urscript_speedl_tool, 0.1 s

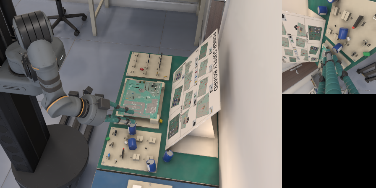R -42 893 714, 72 62 31, -24 64 -73, 27. Base. Camera 1775, 0 73 68, 100 0 0

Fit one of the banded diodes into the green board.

speedl(in_tool([0.017, 0.067, -0.077, 0.41, 0.28, 0.48]), a=5)
rq_move(202)
set_base([0.000, 0.000, 0.00])
